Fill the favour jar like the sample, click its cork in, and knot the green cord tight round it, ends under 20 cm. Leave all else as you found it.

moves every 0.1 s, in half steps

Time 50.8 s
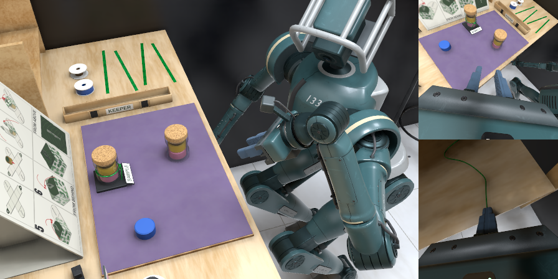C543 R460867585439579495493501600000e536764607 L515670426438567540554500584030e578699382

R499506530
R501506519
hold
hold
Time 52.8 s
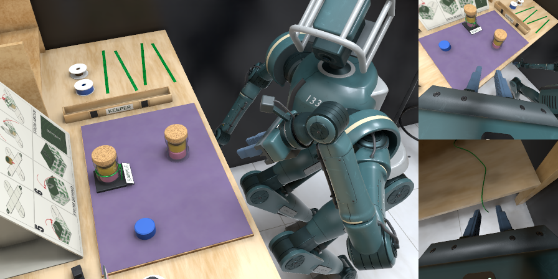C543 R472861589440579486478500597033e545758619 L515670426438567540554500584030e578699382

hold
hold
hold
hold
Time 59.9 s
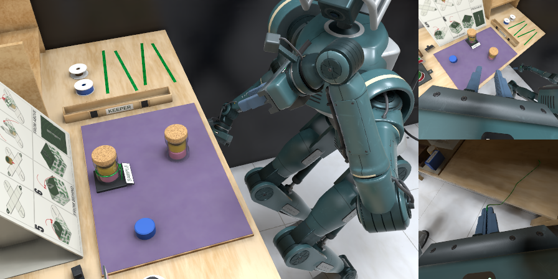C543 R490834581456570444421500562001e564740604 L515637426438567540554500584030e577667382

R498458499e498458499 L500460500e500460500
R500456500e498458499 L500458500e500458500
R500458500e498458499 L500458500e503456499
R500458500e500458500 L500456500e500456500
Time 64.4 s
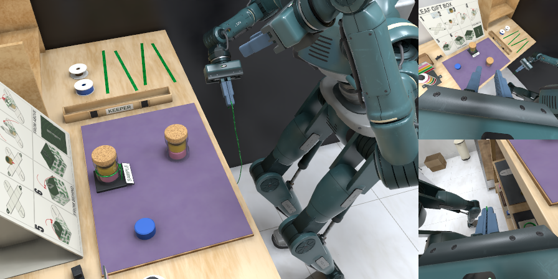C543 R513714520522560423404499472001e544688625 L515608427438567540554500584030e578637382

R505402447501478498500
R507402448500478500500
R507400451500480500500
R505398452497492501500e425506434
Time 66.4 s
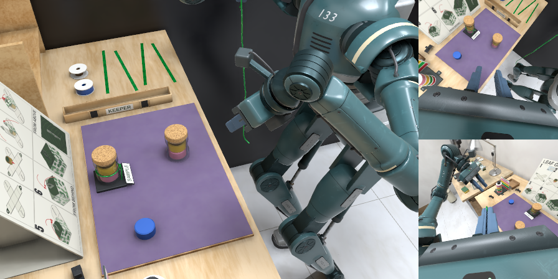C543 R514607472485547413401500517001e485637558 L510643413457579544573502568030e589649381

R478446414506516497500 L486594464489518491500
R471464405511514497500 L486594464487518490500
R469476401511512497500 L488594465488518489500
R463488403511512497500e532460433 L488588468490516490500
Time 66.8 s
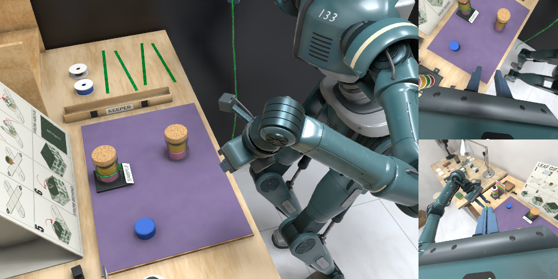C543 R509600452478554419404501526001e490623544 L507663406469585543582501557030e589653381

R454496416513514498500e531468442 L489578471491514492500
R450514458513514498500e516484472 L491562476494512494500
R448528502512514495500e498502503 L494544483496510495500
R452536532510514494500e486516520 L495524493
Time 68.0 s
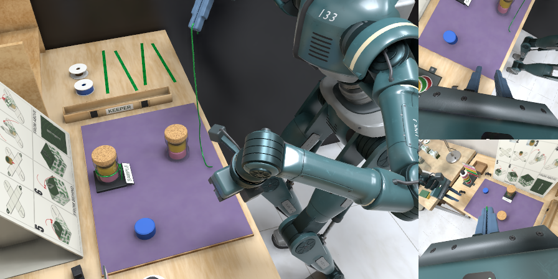C543 R489622466463572442416500554001e487627552 L505675401476588541586500550030e587657382

R482554556508512493500e490516554 L501500503498500499500
R482558556511512493500e492514553 L493510521497504498500
R483558555511514493500e495508557 L485522542492506498500
R483558555508514493500 L478534563489508496500
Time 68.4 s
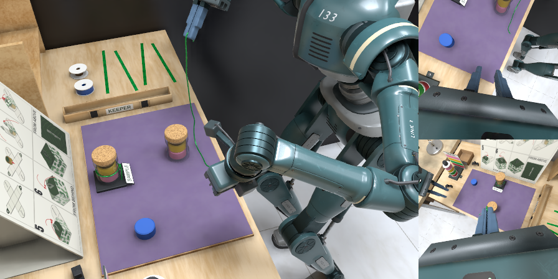C543 R486634478461578450421500562001e485630564 L503678407479590538588500548030e585658383

R483556555508512493500 L475538576487510495500
R484550548508510493500 L471542583488512493500
R487540539507510495500 L471542583488512493500
R494524522 L473540579490512494500
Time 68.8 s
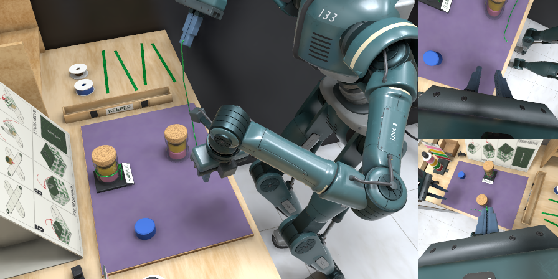C543 R483644488461582457426500568001e485635573 L497687424486594531592500540030e574663387

L475538571489510496500
R500500500 L479530557490508497500
L485522542493506496500
L492512523497504498500
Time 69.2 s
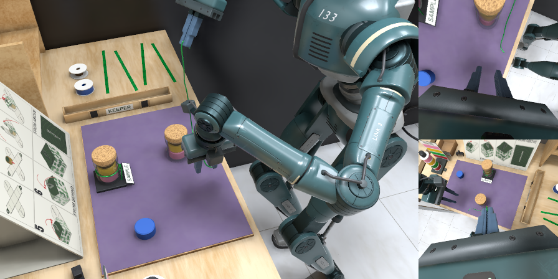C543 R482644488461582458426500568001e485636574 L494693435491596526594499535030e564667392

L498504508
hold
hold
hold
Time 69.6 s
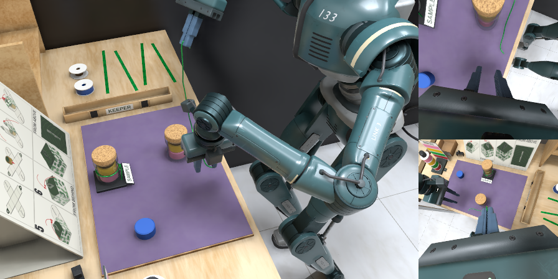C543 R483644488461582458426500568001e485636574 L493693436491596526594500535030e563667392

hold
hold
hold
hold
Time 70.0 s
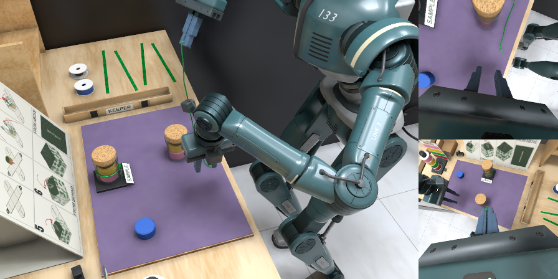C543 R483644488461582458426500568001e485636574 L493693436490596526594500535030e563667392

hold
hold
hold
hold
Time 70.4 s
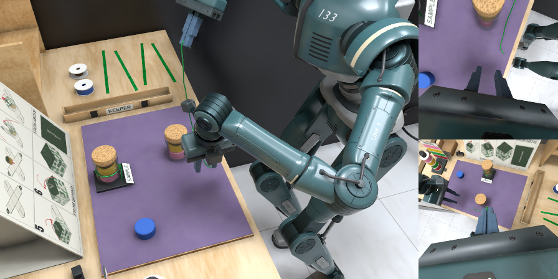C543 R483644488461582458426500568001e485636574 L493693436491596526594500535030e563667392

hold
hold
hold
hold
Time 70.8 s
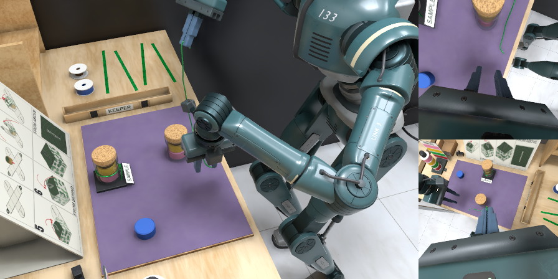C543 R483644488461582458426500568001e485636574 L493693436491596526594500535030e563667392

hold
hold
hold
hold
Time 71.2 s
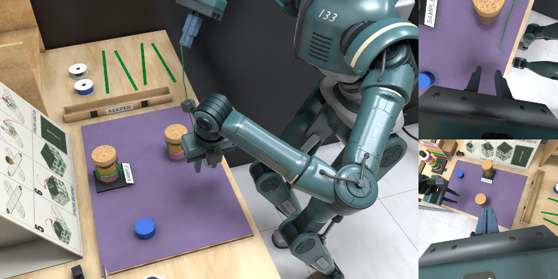C543 R483644488461582458426500568001e485636574 L493693436491596526594500535030e563667392

hold
hold
hold
hold
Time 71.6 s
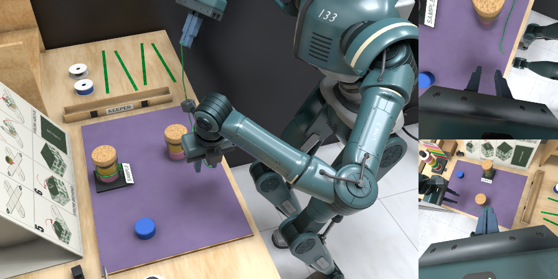C543 R483644488461582458426500568001e485636574 L493693436491596526594500535030e563667392

hold
hold
hold
hold
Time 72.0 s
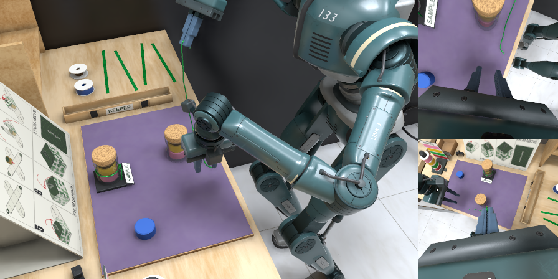C543 R483644488461582458426500568001e485636574 L493693436491596526594500535030e563667392

hold
hold
hold
L501502503500498500500
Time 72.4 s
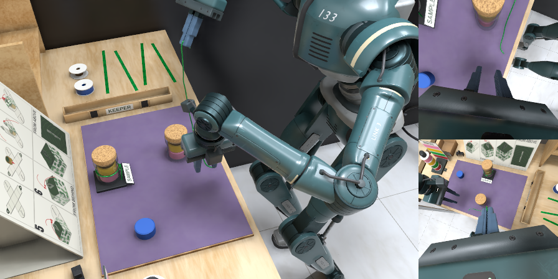C543 R483644488461582458426500568001e485636574 L493693436490596526594500535030e563667392

L504516521495488497500
L507532541490476494497
L506544554486468492500
L508546555484466491500
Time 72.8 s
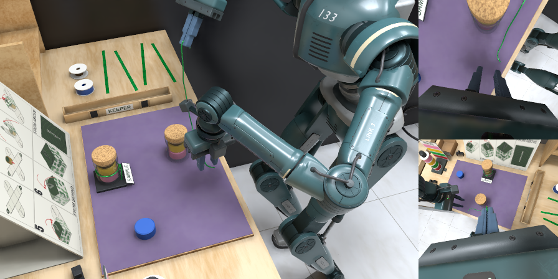C543 R483644488461582458426500568001e485636574 L495700444491598517586499551027e560669395

L509548556484466491500
L508546551486468492500e467506525
L504544533490480494500e480500514
L502538513497492498497
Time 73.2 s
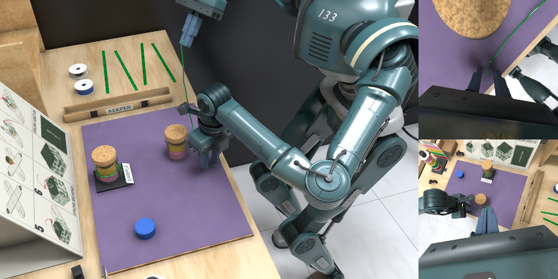C543 R482644488461582458426500568001e485636574 L496709453494600506575500566027e554672400

L502524504
hold
hold
hold
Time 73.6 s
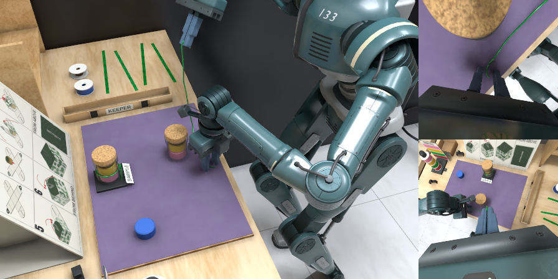C543 R483644488461582458426500568001e485636574 L496711453494600507575500566024e554673400

hold
hold
hold
hold
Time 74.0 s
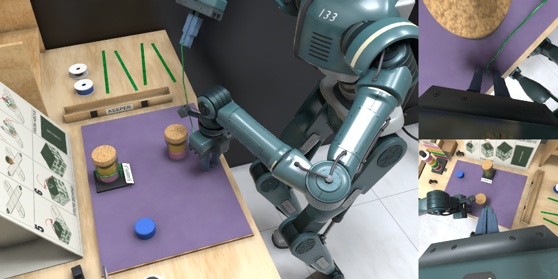C543 R483644488461582458426500568001e485636574 L496711453494600507575500566024e554673400

L501504498500500500476
hold
hold
L498504496
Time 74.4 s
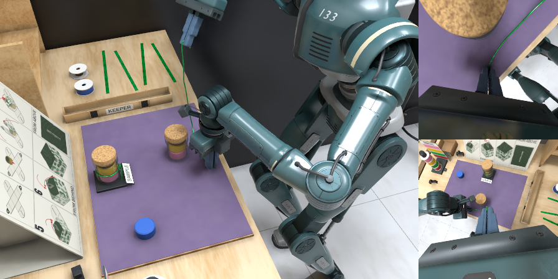C543 R483644488461582458426500568001e485636574 L497711453494600507575500566002e554673400

hold
hold
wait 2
R478516515500508500500 L499500478509506508500
R454532531500516500500 L500494461520514514500
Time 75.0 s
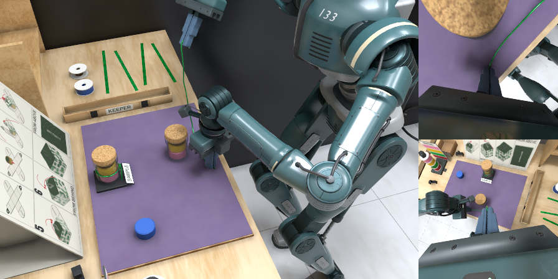C543 R481645489460582458428500569001e485637575 L496710452492599510576499565001e556673399

R436544544501522498500 L503490451524518518500
R430546545500524500500 L506488453526518519500
R420546528500516500500 L507488456526518519500
R414540497501506498500 L505490459526516519500
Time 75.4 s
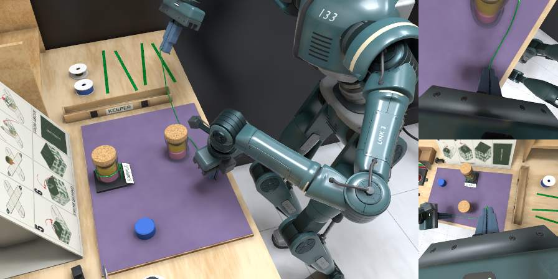C543 R466655497455582465438500579001e486643583 L498708443482594530584499554001e572671390

R415530467502494497500 L502494473527510518500
R422524446504488498500 L499498490529504517500
R431522431504484498500 L497500501531502518500
R444520417504482498500 L499500502531500518500
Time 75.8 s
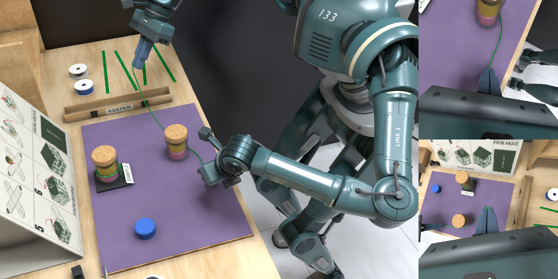C543 R450661487459584464433500575001e485644575 L497707440472582549587499550001e583671387

R459520407504482498500 L499500502531500518500
R471518402501482498500 L499500502531500518500
R486520400501482498500 L499500502531500518500
R503520398503482499500 L499500502528500519500
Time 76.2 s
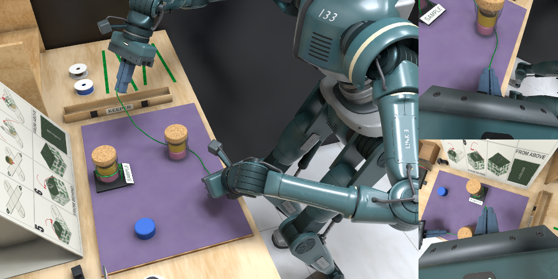C543 R443665468467586461424500566001e485643556 L497707440462565566587499550001e591673387

R521520399503482499500 L500500500518500513500
R535520403504482498500 L500500500507500504500
R550522409504482498500 L500500500
R564522417504480498500
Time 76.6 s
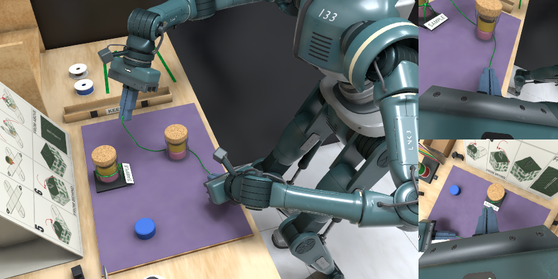C543 R450670448473588460417500555001e490641538 L497707440459557571586500550001e594675388

R576524433504480498500
R584524447504482498500
R594524461504482498500
R597526475505480499500
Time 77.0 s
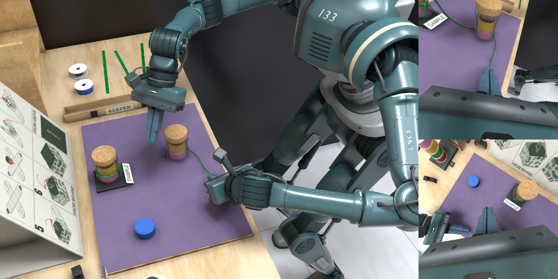C543 R467675436481589459410500543001e494643530 L497707440459557571586500550001e594674388

R588530491505476499500
R573530501504474498500
R547532506501470498500
R528534507503464499500
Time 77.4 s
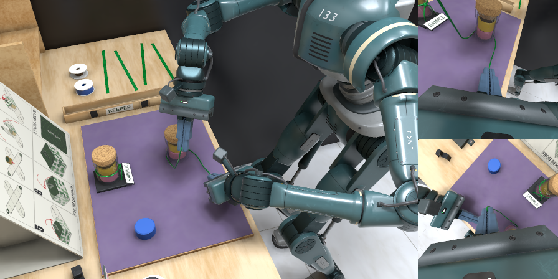C543 R483681435489590458403500525001e493648531 L497707440459557571587500550001e594674388

R524534514502462501500
R529532521503462502500e494530522
R536530530504462505500
R537526533504462505500
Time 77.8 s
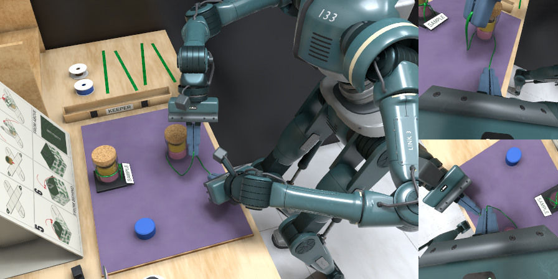C543 R489688440499591459400498498001e492654536 L497707440459557571586500550001e594675388

R535524532504464509500
R530522529504464514500
R528522528504464514500
R526524527505466515500
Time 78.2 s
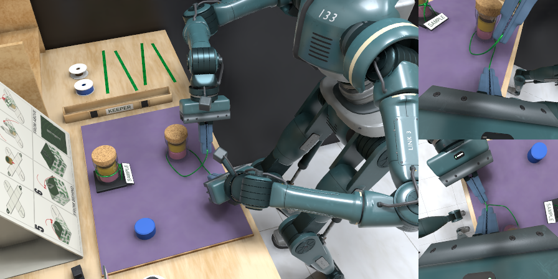C543 R496693446502592461405490471001e490656541 L497707440459557571586500550001e594675388

R519522523509468517500
R513520517511468518500
R509518512512468519500
R509520512511470520500
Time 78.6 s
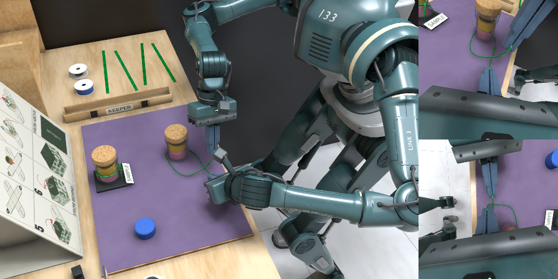C543 R499697450498594467416481449001e490656542 L497707440459557571586500550001e594675388

R507520511511470520500
R506520510512470519500
R504520509512470519500
R504520509513470517500
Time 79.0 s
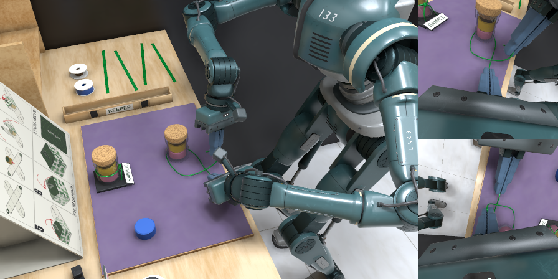C543 R500702452491596474433475430001e490654540 L497707440459557571586500550001e594675388

R504520509515468511500
R502520508517468507500
R499520509518466505500
R498520508520466505500
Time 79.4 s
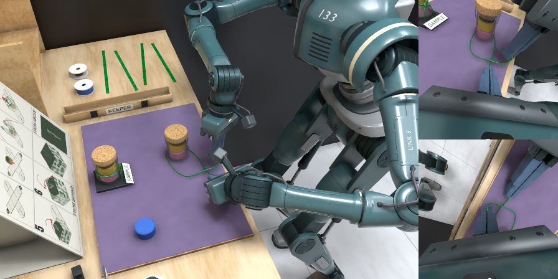C543 R501706454489598483454480414001e491652537 L497707440459557571586500550001e594675388

R498520508520468505500
R499520506518470505500
R500512504510480503500
hold
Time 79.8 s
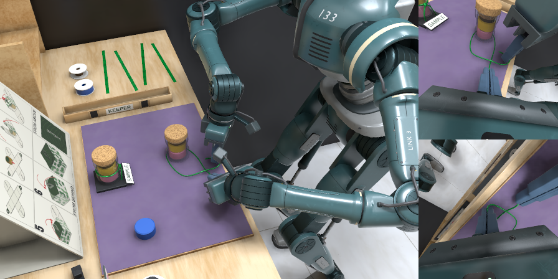C543 R500710455489599492473489404001e493651534 L497707440459557571586500550001e594675388

hold
R498502499504500493500 L500482500507500504500
R498506499509500484500 L500464500514500508500
R498506499511500481500 L500460500516500509500
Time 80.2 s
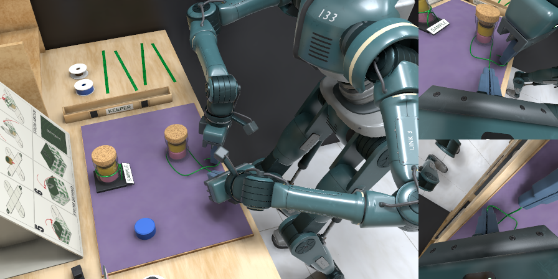C543 R500710455494600495473494404001e493652533 L497704440457552574586500550001e595674388

R497506501510496483500 L500468500512500507500
R490504501505486491500 L500482500507500504500
R482500499503476499500 L502494501
R477498496501470503500 L508500507
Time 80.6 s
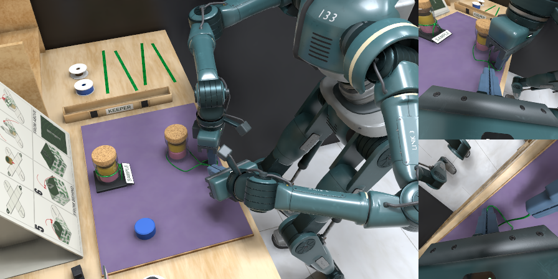C543 R498711455501600500482500402001e494652531 L497699440456547576586500550001e596674388

R477500496501468503500 L516500512
R476500498500470507500 L519500511
R478498499503474511500 L514500508
R485498498502484508500 L509500505
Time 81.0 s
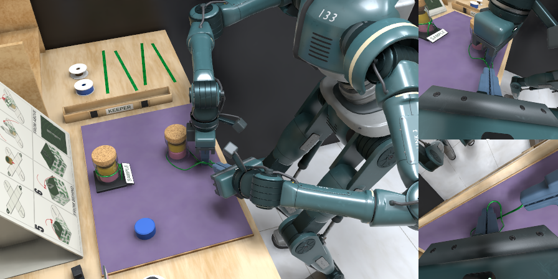C543 R493711455497600501504501400001e495651529 L500699442456547576586500550001e599673387

R494500499500494504500 L503500502
hold
hold
L500520496493500496500
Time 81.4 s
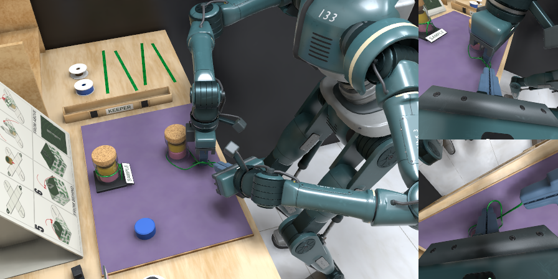C543 R492711455495600501507501400001e495650529 L501699442456547577586500550001e599673387

R500500500500500500510 L503538490486500492500
L503540490484500491500
L502534492488500493500
L500520496493500496500
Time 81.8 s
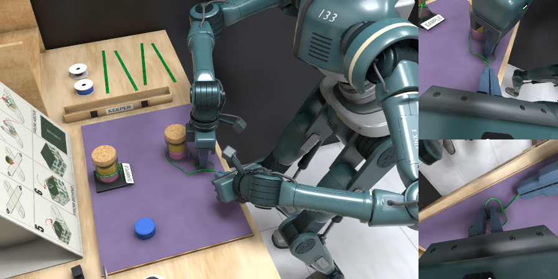C543 R492711455495600501507501400011e495650529 L501707441458556572586500550001e598673387

R500496500 L501508498
R500482500
R498466499 L503502499
R491464495503492499500 L511502504
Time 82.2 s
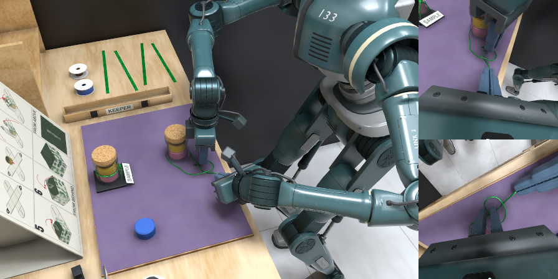C543 R492707455495600500507501400011e494648530 L501707441459557571586500550001e598673387

R484474491507482500500 L519502511
R479484488509476501500 L523502513
R477490487509474501500 L521500512
R473492487509472501500 L513500510
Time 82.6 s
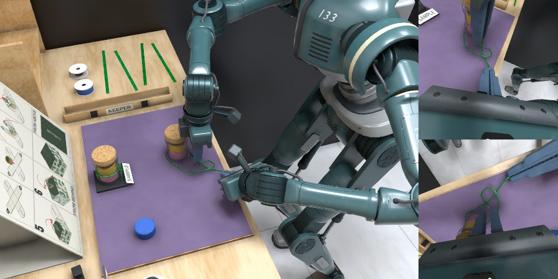C543 R488703452494600505522506403011e497645525 L505707443459557571586500550001e601670386

R475492488509474501500
R484494491504484500500
R495498497502494501500
hold
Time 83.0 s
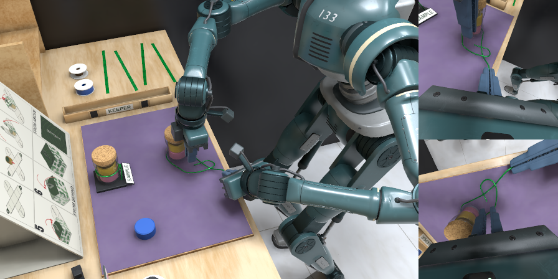C543 R485702451494599508534510407011e500644520 L506707443459557571586500550001e601670386

hold
hold
hold
R507512504496488500500
R514524508490478501500
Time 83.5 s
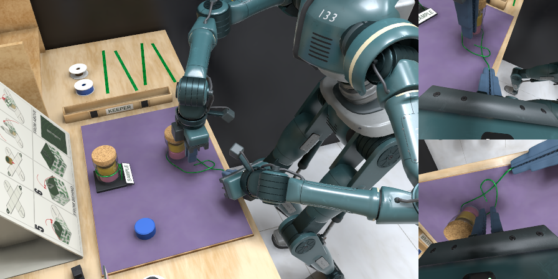C543 R485703451493600507537509408011e499644521 L506707443459557571586500550001e601670386

R516532512488476500500
R516534509491480499500
R509532505496488500500
R503526502
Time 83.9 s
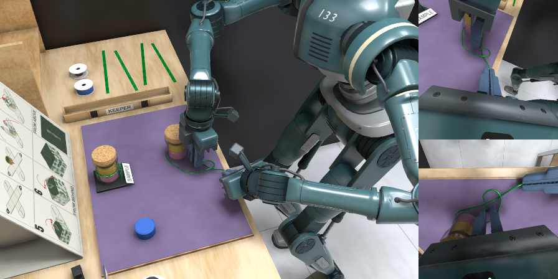C543 R488709453492600499550503413011e495648528 L506707443459557571586500550001e601670386

R499516502
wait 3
R500502500
R500504500
R500506500
hold
hold
R500506500500500500500
hold
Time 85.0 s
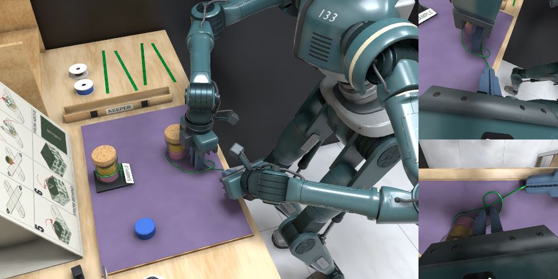C543 R488711453493600499550503413010e495649528 L506707443459557571586500550001e601670386

R500506500500500500489
hold
hold
hold
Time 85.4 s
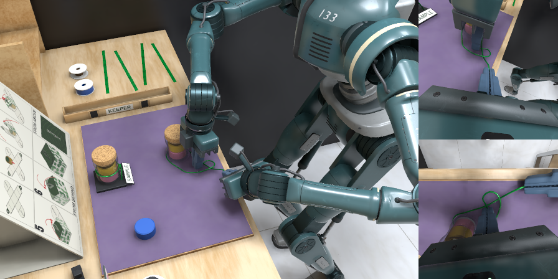C543 R489711452493600498550502413000e495649528 L506707443459557571586500550001e601670386

hold
hold
R479498493
R462484483 L500500500
R462456478 L501488498
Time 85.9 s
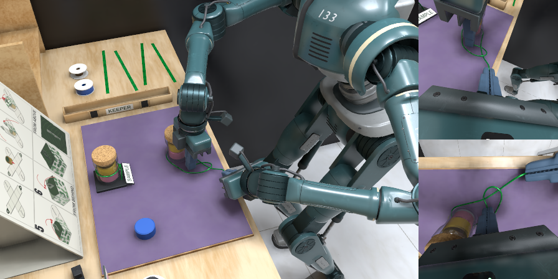C543 R484709450493600499550503413000e497649526 L506707443459557571586500550001e601670386

R477434484 L501474498
R495430501497506501500 L495464497498502499500
R509442517495512501500 L490464494497502498500
R514460531492522502500 L486468492493504496500
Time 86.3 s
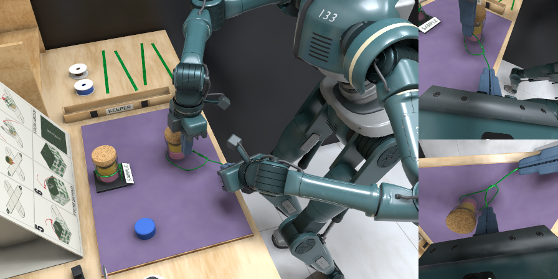C543 R483696451492600497544501410000e496642526 L505700442460559571587500549001e600668385

R518474538490530501500 L485474489491506495500
R519480543488534500500 L484476488490506494500
R520484546488534500500 L482478487490506494500
R520484546488534500500 L482478487489506496500
